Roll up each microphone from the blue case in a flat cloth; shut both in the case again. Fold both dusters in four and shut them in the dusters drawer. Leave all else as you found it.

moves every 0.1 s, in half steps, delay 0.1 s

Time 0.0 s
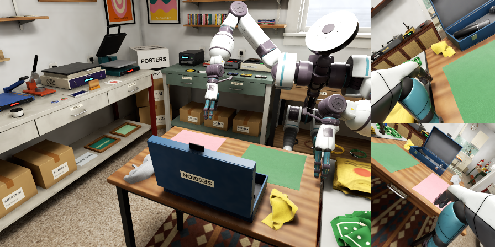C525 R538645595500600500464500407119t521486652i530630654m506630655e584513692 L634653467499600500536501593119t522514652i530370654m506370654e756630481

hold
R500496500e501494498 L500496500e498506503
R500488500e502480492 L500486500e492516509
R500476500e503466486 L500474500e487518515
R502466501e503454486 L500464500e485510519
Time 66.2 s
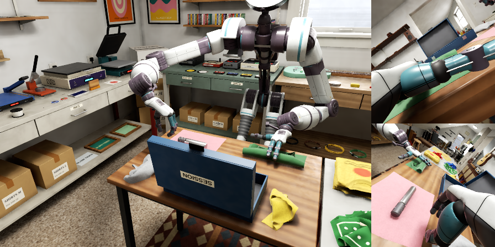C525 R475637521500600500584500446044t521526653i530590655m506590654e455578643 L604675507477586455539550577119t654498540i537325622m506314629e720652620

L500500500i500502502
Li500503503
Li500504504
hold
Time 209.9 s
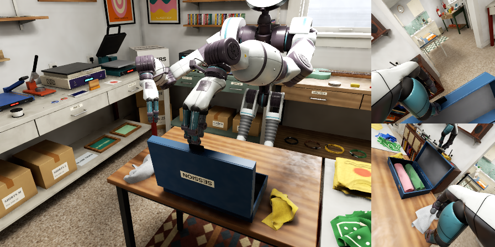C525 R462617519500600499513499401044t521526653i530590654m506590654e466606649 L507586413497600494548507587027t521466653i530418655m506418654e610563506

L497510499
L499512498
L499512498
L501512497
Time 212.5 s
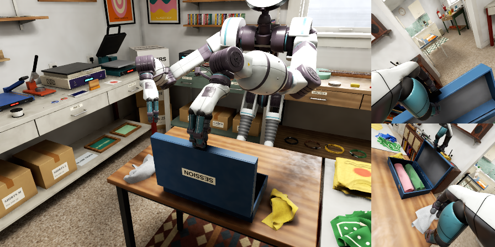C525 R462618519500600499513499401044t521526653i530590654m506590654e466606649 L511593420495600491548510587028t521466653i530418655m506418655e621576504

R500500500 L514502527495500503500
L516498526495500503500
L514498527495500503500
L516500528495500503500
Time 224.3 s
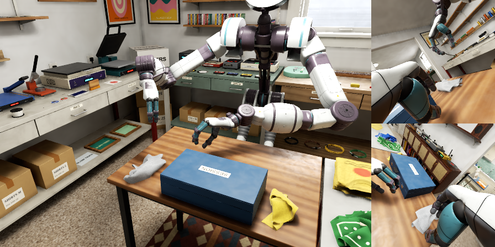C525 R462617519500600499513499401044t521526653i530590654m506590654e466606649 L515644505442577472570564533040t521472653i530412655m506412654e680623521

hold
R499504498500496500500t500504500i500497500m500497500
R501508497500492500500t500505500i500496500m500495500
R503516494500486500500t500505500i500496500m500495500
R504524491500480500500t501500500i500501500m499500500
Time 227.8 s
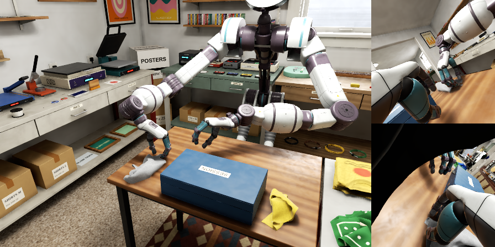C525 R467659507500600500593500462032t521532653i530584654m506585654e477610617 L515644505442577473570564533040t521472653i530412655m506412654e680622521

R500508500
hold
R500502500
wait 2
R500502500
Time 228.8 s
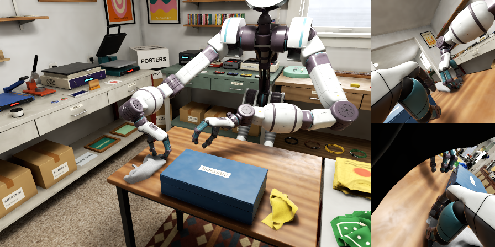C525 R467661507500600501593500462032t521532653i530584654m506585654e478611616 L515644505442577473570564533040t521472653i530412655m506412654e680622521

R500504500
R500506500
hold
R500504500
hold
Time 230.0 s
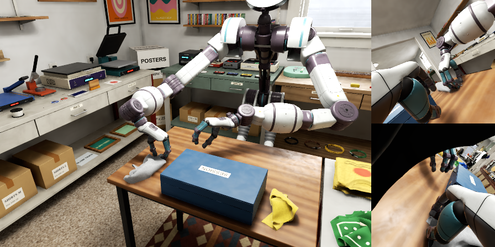C525 R467661507500600501593500462026t521535653i530581655m506581654e478611616 L515644505442577473570564533040t521472653i530412655m506412654e680622521

Rt500503500i500495500m500496500
Rt500503500i500494499m500496500
R498504501t500504500i500494499m500496500
Rt500504500i500495500m500496500
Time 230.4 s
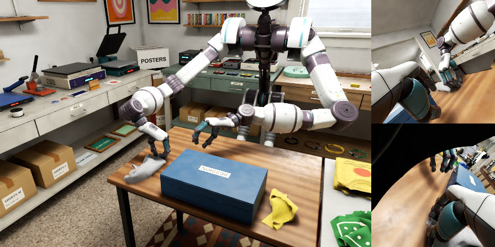C525 R467661507500600501593500462017t521538653i530575655m506576654e478611616 L515644505442577473570564533040t521472653i530412655m506412654e680622521

R500502500t500504500i500496500m500496500
Rt500504500i500496500m500496500
Rt500505500i500495500m500495500
R500504500t500505500i500496500m500495500
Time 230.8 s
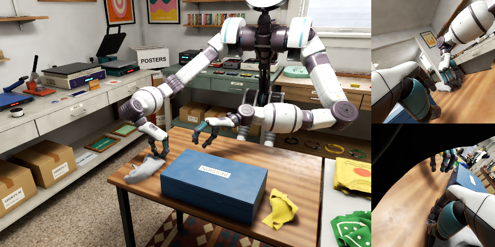C525 R467661508500600501593501462008t521542653i530569654m506571654e478611616 L515644505442577473570564533040t521472653i530412655m506412654e680622521

Rt500505500i500495500m500495500
Rt500506500i500495500m500495500
Rt500506500i500495500m500495500
Rt500508499m500495500
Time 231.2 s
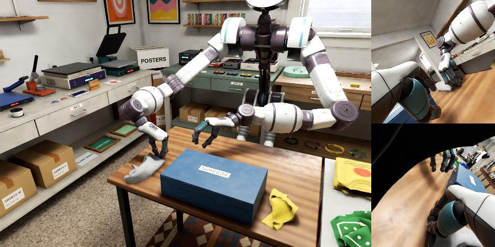C525 R467661508500600501593501462000t521545654i530565655m506565655e478611616 L515644505442577473570564533040t521472653i530412655m506412654e680622521

R500504500t500508498i499494498m500498499
Rt501518494i499488495m501495497
Rt503526490i498482493m501492496
Rt503529489i498481492m501492496
Rt504528489
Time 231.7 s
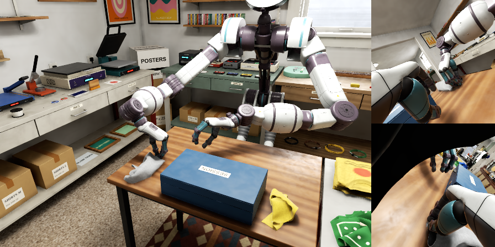C525 R467661508500600501593501462000t520547654i529564655m506562654e478611616 L515644505442577473570564533040t521472653i530412655m506412654e680622521

hold
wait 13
R500500500
R501498502
R501492502500502500500
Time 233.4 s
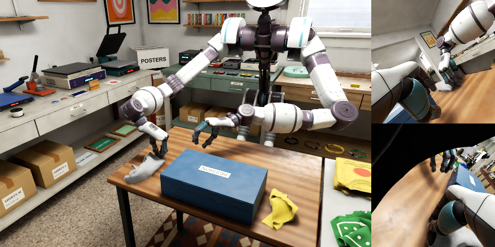C525 R467661507500600501593500462000t519547654i526564655m506562654e478611616 L515644505442577473570564533040t521472653i530412655m506412654e680622521

R502486504
R502478504499504498500
R502476504499504498500
R502478504
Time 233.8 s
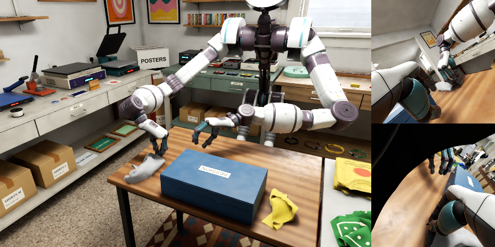C525 R467658508500600500592500460000t519547654i526564655m506562654e477611618 L515644505442577473570564533040t521472653i530412655m506412654e680622521

R502484504500502500500
R501488502
R501492502500502500500
hold
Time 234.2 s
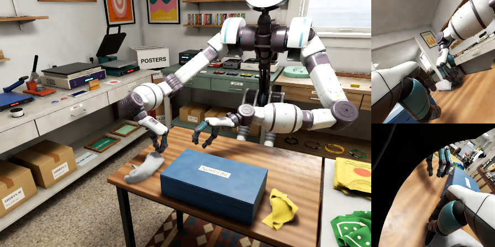C525 R467654509500600500591500459000t519547654i526564655m506562654e476610619 L515644505442577473570564533040t521472653i530412655m506412654e680622521

hold
hold
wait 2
R500494500 L504498500500502500500
R501484502500502500500 L509498500
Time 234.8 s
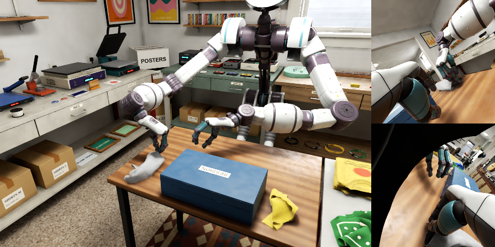C525 R468654509500600500591500459000t519547654i526564655m506562654e476610620 L515644505442577473570564533040t521472653i530412655m506412654e680622521

R505466504500504500500 L520494499501504497500
R505452506500506500500 L527492500503504496500
R506440508500506500500 L535488498503506496500
R509434509500508500500 L538490500503508496500
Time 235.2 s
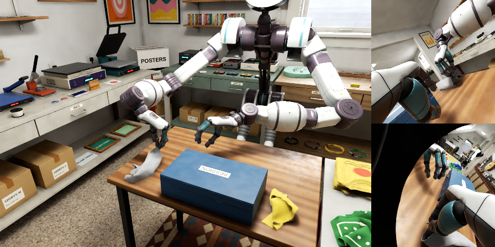C525 R468647510500600500590500456000t519547654i526564655m506562654e475609621 L519643505443578475571563531040t521472653i530412655m506412654e684619519

R511428508500508500500 L541488497502508495500e540454477
R509426509500508500500 L542486499502508495500e540452477
R509428509499508498500 L541486497503506496500e540452482
R511430508499508498500 L540488499503508496500e539456484
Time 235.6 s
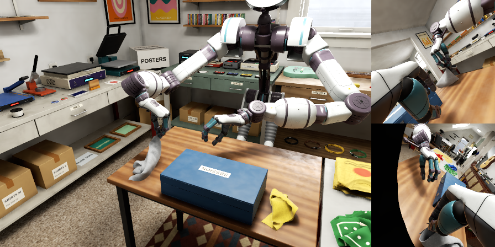C525 R470633511499600500587500451000t519547654i526564655m506562654e472607624 L527641505444580478575560528040t521472653i530412655m506412654e692612516

R513428507498508496500 L538484496503508496500e539454484
R514430509498508496500 L541488497502508495500
R515430508497508495500 L542486494502508495500
R519430506497508495500 L540486495503508496500
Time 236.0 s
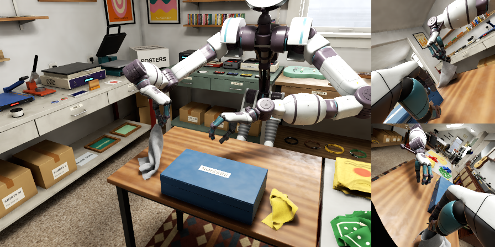C525 R473618513501600498584498446000t519547654i526564655m506562654e470604625 L535638505445581482578558525040t521472653i530412655m506412654e700603513

R521432505496508493500 L539486493503508496500
R521430505496508493500 L539486493501508497500
R522432504495508494500 L540484491501508497500
R522430504495510494500e491484505 L539484493501508497500
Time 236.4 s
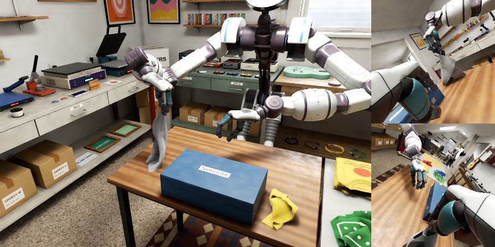C525 R477604514505600496581493441000t519547654i526564655m506562654e469601626 L543635504446583485580556521040t521472653i530412655m506412654e708594511

R523432506494510492500 L538484491503508496500
R522432507495508491500 L539484493503508496500
R528438506495508491500 L539486493501508497500
R530438502495508494500 L540484491501508497500
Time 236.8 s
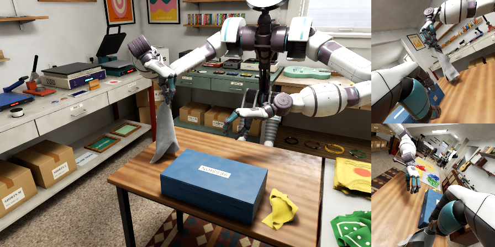C525 R482591515510599491576487437000t519547654i526564655m506562654e467599627 L551632503446584489582555517040t521472653i530412655m506412654e715584511

R538444503495508494500 L539484489501508497500
R541448501495506494500 L539482489501508497500
R549456499496506493500 L538486491502508495500
R555460498497506495500 L538484491502508495500
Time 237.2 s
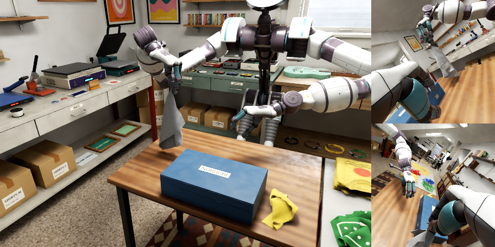C525 R490580515513598487572482434000t519547654i526564655m506562654e467598626 L559629501447584491583554513040t521472653i530412655m506412654e721574511

R560466498497506495500 L538484491501508497500
R564468498495506496500 L539486493501508497500
R566470497495506496500 L539486493503508496500
R566470497495504496500 L537482492503508496500
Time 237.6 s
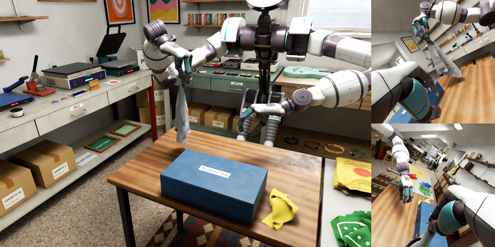C525 R502573515515598484569478431000t519547654i526564655m506562654e468598623 L567626499448585494585552508040t521472653i530412655m506412654e726561511

R559474497495504496500 L534486492501508497500
R551478498495504496500 L530488493501508497500
R536484500 L522492495
R522488500498502496500 L512494496501502497500
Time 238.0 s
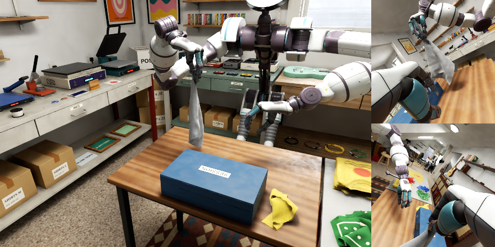C525 R514567514517597481566475429000t519547654i526564655m506562654e469599620 L574623498449586497586551504040t521472653i530412655m506412654e728547511

R511494499 L504500500
R504498498
hold
hold
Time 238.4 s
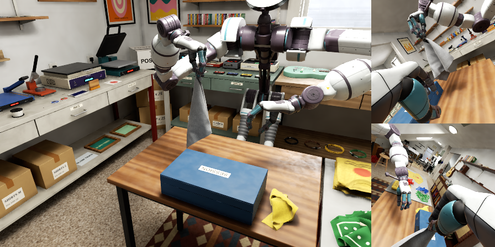C525 R516566514518597481565474429000t519547654i526563655m506562654e470599619 L575623498450587498586550504040t521472653i530412655m506412654e728543511

hold
hold
hold
hold
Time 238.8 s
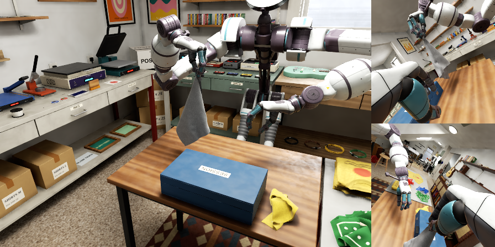C525 R516566514518596481566474429000t519547654i526563655m506562654e470599619 L575623498450587498586550504040t521472653i530412655m506412654e728543511

hold
hold
hold
hold
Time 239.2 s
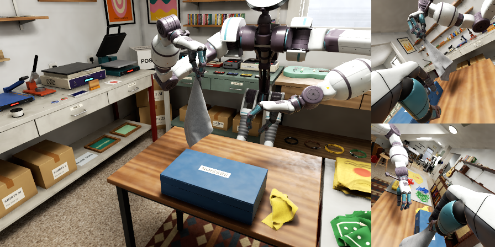C525 R516566514518596481566474429000t519547654i526563655m506562654e470599619 L575623498450587498586550504040t521472653i530412655m506412654e728543511

hold
hold
hold
hold
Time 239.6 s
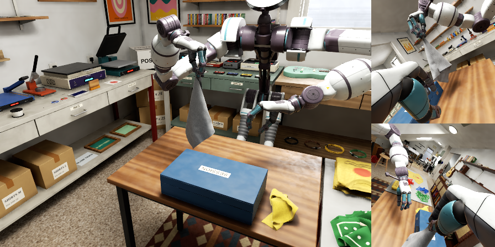C525 R516566514518596481566474429000t519547654i526563655m506562654e470599619 L575623498450587498586550504040t521472653i530412655m506412654e728543511

hold
hold
hold
hold
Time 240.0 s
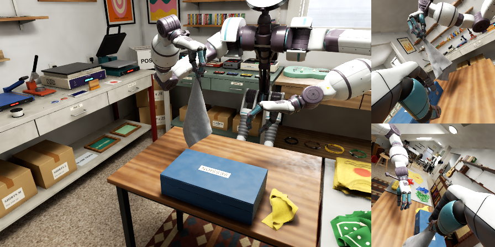C525 R516566514518596481566474429000t519547654i526563655m506562655e470599619 L575623498450587498586550504040t521472653i530412655m506412654e728543511

hold
hold
hold
hold
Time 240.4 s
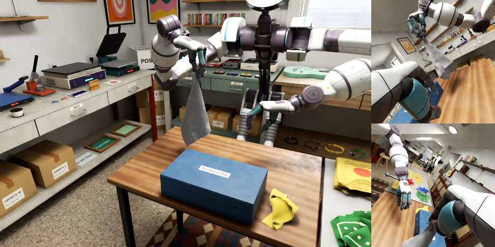C525 R516566514518596481566474429000t519547654i526564655m506562655e470599619 L575623498450587498586550504040t521472653i530412655m506412654e728543511

hold
hold
hold
hold
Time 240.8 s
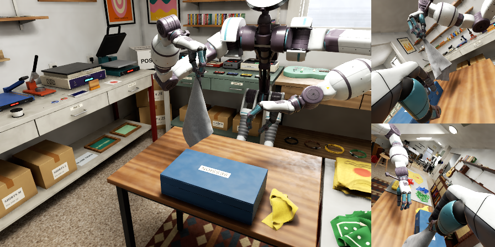C525 R516566514518596481566474429000t519547654i526564655m506562655e470599619 L575623498450587498586550504040t521472653i530412655m506412654e728543511

hold
hold
hold
hold
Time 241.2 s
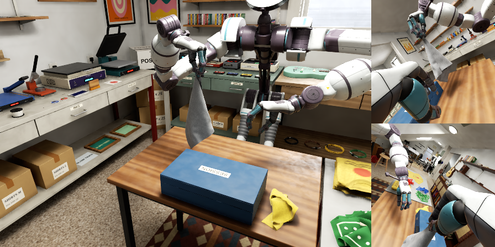C525 R516566514518596481566474429000t519547654i526564655m506562655e470599619 L575623498450587498586550504040t521472653i530412655m506412654e728543511

hold
hold
hold
hold
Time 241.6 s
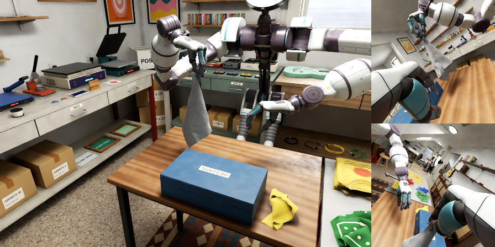C525 R516566514518596481566474429000t519547654i526564655m506562655e470599619 L575623498450587498586550504040t521472653i530412655m506412654e728543511

hold
hold
hold
hold
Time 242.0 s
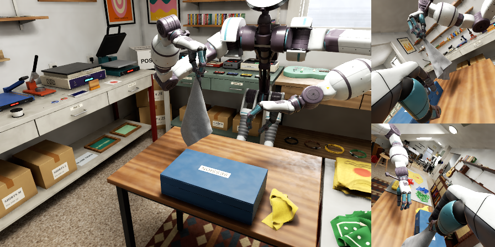C525 R516566514518596481566474429000t519547654i526564655m506562655e470599619 L575623498450587498586550504040t521472653i530412655m506412654e728543511

hold
hold
hold
hold
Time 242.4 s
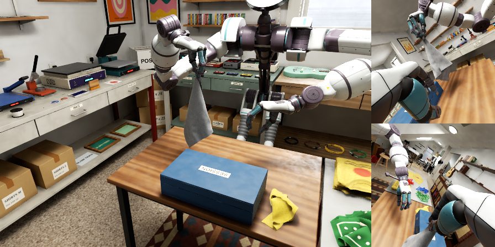C525 R516566514518596481566474429000t519547654i526564655m506562655e470599619 L575623498450587498586550504040t521472653i530412655m506412654e728543511

hold
hold
hold
hold
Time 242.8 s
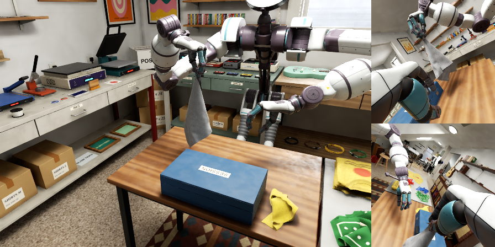C525 R516566514518596481566474429000t519547654i526564655m506562655e470599619 L575623498450587498586550504040t521472653i530412655m506412654e728543511

hold
hold
hold
hold
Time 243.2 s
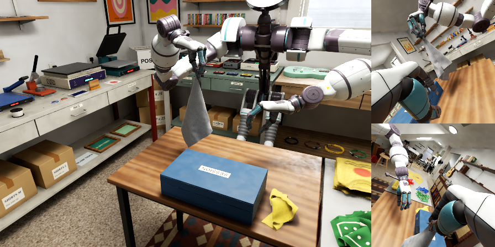C525 R516566514518596481566474429000t519547654i526564655m506562655e470599619 L575623498450587498586550504040t521472653i530412655m506412654e728543511

hold
hold
hold
hold
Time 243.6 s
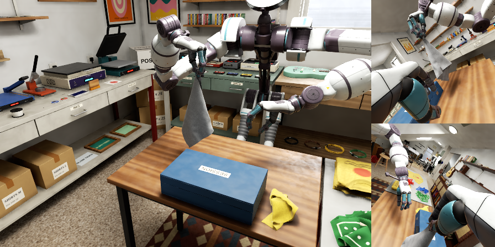C525 R516566514518596481566474429000t519547654i526564655m506562655e470599619 L575623498450587498586550504040t521472653i530412655m506412654e728543511

hold
hold
hold
hold
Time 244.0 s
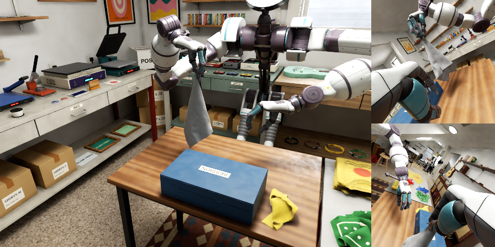C525 R516566514518596481566474429000t519547654i526564655m506562655e470599619 L575623498450587498586550504040t521472653i530412655m506412654e728543511

hold
hold
hold
hold
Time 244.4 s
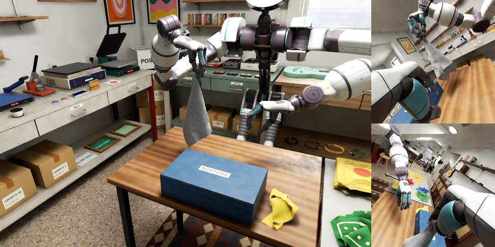C525 R516566514518596481566474429000t519547654i526564655m506562655e470599619 L575623498450587498586550504040t521472653i530412655m506412654e728543511

hold
hold
hold
hold
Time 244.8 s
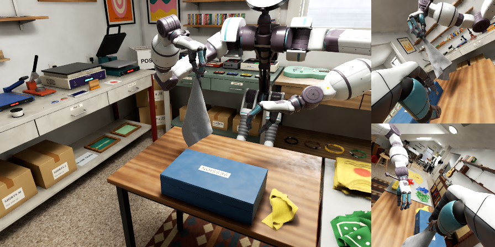C525 R516566514518596481566474429000t519547654i526564655m506562655e470599619 L575623498450587498586550504040t521472653i530412655m506412654e728543511

hold
hold
hold
hold
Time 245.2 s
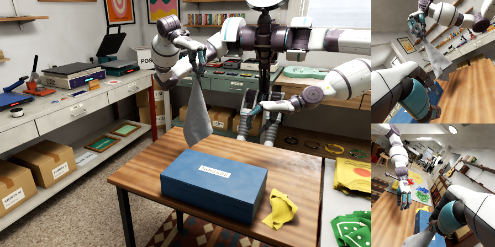C525 R516566514518596481566474429000t519547654i526564655m506562655e470599619 L575623498450587498586550504040t521472653i530412655m506412654e728543511

hold
hold
hold
hold
